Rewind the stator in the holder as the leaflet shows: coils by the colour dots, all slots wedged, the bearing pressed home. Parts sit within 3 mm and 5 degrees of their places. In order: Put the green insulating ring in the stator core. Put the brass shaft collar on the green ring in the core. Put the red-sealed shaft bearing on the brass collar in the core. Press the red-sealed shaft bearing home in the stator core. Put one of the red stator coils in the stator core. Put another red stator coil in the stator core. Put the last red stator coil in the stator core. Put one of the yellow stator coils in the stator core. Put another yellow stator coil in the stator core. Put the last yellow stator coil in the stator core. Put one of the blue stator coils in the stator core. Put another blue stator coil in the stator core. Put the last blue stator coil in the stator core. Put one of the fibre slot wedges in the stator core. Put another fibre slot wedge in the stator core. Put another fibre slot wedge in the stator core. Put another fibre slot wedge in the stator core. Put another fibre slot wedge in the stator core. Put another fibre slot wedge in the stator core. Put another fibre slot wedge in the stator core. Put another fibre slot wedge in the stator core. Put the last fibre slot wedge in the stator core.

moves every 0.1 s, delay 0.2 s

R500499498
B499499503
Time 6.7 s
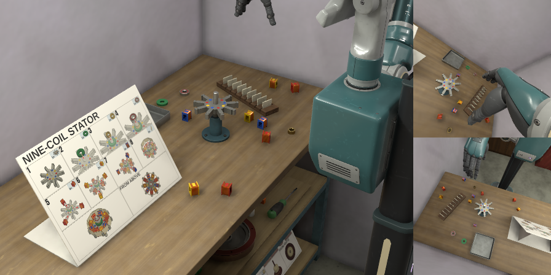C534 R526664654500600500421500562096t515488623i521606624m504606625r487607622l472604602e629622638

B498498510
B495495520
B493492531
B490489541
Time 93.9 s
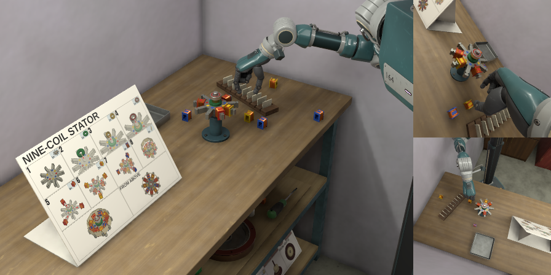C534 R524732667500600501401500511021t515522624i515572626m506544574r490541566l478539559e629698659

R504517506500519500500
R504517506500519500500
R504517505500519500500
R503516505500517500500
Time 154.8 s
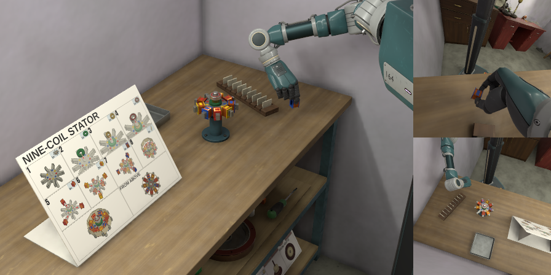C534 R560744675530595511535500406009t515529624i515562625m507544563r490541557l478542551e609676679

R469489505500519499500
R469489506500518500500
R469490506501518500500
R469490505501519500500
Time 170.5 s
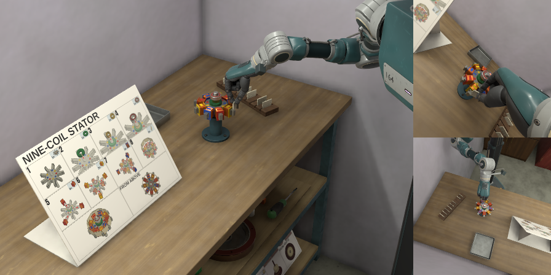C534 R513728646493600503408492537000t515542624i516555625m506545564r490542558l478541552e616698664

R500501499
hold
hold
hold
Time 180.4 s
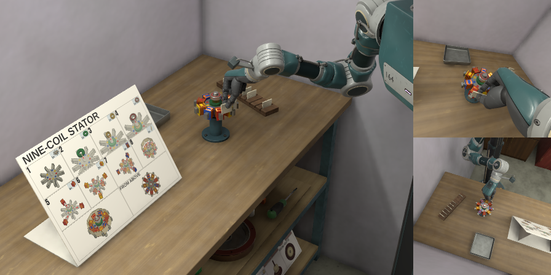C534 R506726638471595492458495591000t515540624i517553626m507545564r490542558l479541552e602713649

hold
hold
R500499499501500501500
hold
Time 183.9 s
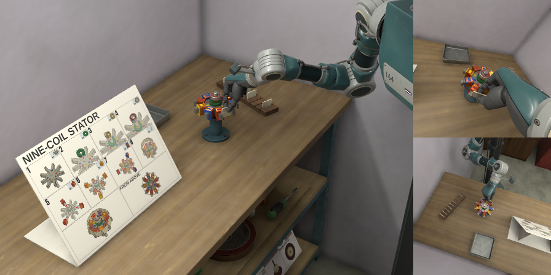C534 R507729638471596494457492590000t515537624i517555626m507545564r490542558l479541552e605713649

R503486509500499499500m500500505r500499506l500499503
R506487519501498498500m500500504
R509487532501498496500m500498505r500499505l500500502
R511488542501498495500r500500502
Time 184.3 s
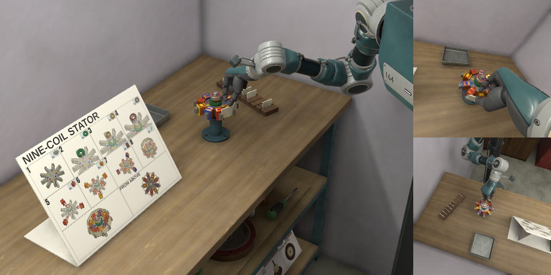C534 R507723641472596494456493590004t515534624i516561626m507545569r490541562l478540556e603711651

R513490548501497495500m499499503r500500502e520482518
R513493550502497495500m499500502l500500502e522482517
R513495551502497495500e520483514
R513497550502497495500e518486511
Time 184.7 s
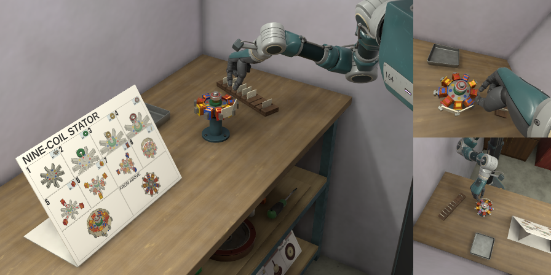C534 R512719658479598494452495588003t515534624i516561626m506543573r490540566l478540557e609706657

R513502550502497495500e517487508
R513509549502497495500l501499501e515489507
R512517546502497495500e513491505
R511524543502497495500e510493503
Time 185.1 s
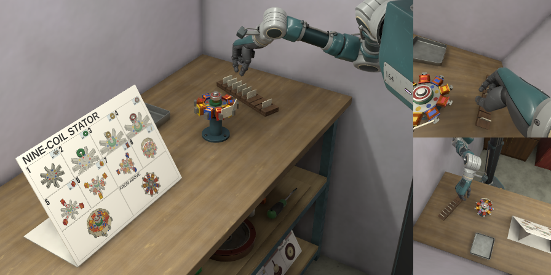C534 R518719680487599495448497585003t515534624i516561626m506543574r490540566l478540559e617699662

R510531539503498495500e507495502
R510536535503498495500
R509538531502497495500
R507535527502497496500
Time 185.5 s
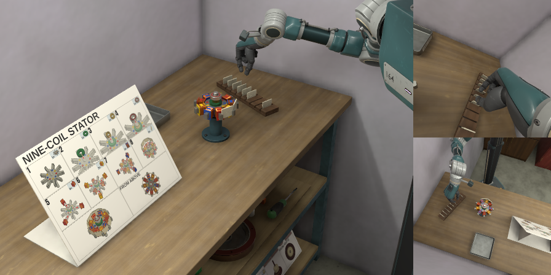C534 R523730698495600498444499583003t515534624i516561626m506543574r490540566l479539560e621696664

R505529518
R503522509501499499500
R501513502501500499500
R500504500
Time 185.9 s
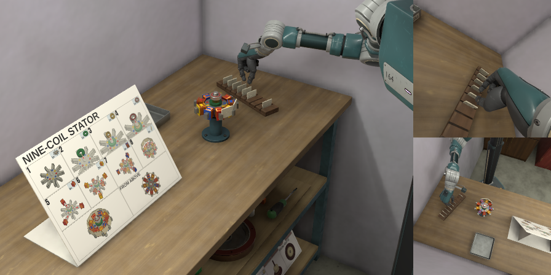C534 R526744708500600499441501581003t515534624i516561626m506543574r490540566l479539560e621696664

hold
hold
R501506499
R501512499500499500500t500502500i500496499
R500514499t500504501i501494500
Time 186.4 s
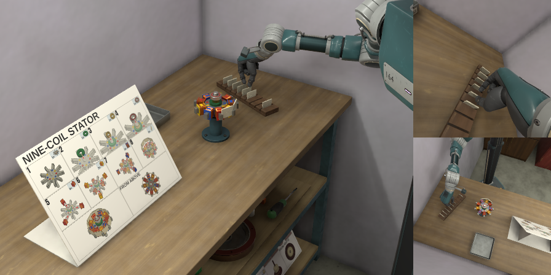C534 R526746709501600500441501581003t515534624i516561626m506543574r490540566l479539560e621697663

R500510499t500504500
R500505498t500505500i501495500
Rt500505500i500494500
R500499499t500505500
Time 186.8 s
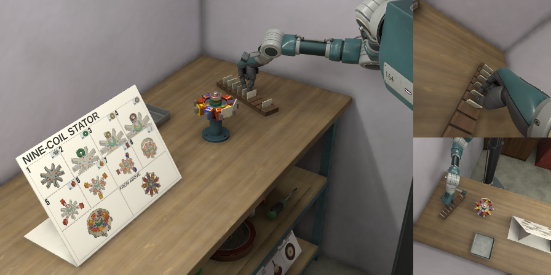C534 R526751709501600500441501580000t515537625i516556626m506543574r490540566l479539560e620698662

Rt500502499
Rt501507497i502492497m500500498r500500497l500500498
R500500499i501493497m501500497
Rt501511497i501492498m501500497r500500497l501500497
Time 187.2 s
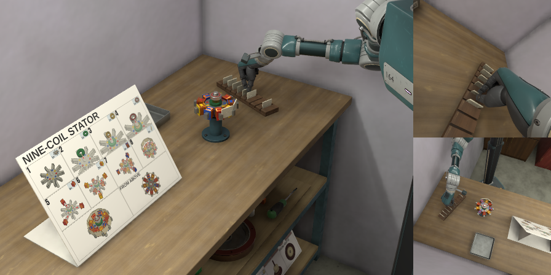C534 R526752709501600500441501580000t515538625i516553626m506543574r490540566l479539560e620698662

Rm500500497r500500497
R500498498m500500497l501500497
R499490498500501500500m500500497r500500497
R497481495500502500500e498494505
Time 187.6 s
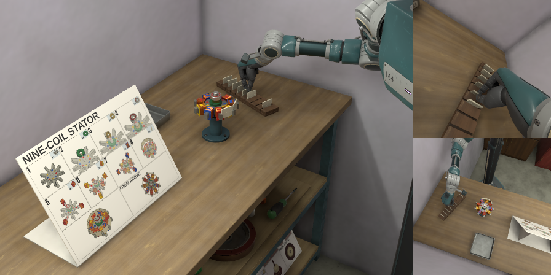C534 R526752709501600500441501580000t515539625i516553626m507543570r490540563l479539557e620698662

R489474484501505501500i502490497m500500497r499501497l500501498e492498504
R481472472501509501500e482505501
R474473463502512501500e472510498
R471474460502513501500m500501498r500501499l500501499e464509498
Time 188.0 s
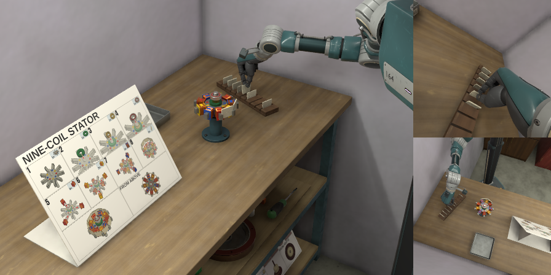C534 R525745706500600500444500583000t515540625i516553626m507543567r490540560l479539554e620697663

R469475459502514501500e459508498
R470476459501514500500e454506498
R470476459501513500500e451504496
R471476459502513500500e449502493
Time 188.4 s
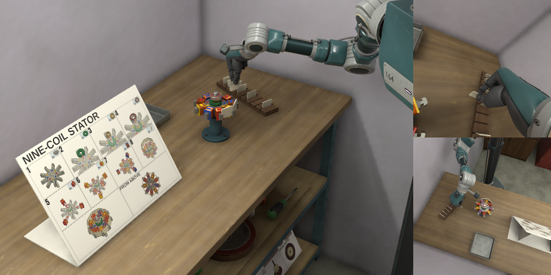C534 R513735691498600503460497592000t515540625i517553626m506544564r490541558l479541552e606701662

R472478461502513501500e449501490
R475481464501511501500
R483491473501508500500
R490499483
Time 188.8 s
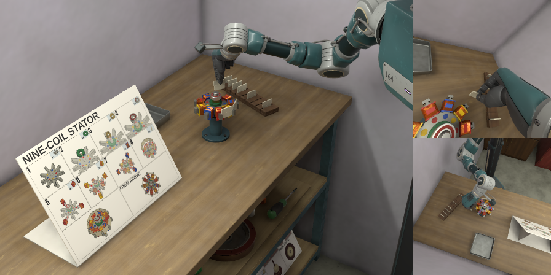C534 R501726676498600506476494597000t515540625i517553626m506544564r490541558l479541552e586703660

R497502492500501500500
hold
hold
R501500499499500500500
